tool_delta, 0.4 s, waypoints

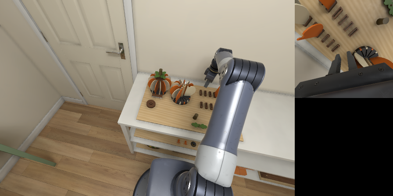R 401 607 589, 0 100 1, -62 1 -78, 20. Base. Camera 1588, 0 79 61, 100 0 0

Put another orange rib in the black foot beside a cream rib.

R559458505500501577500 B500500500
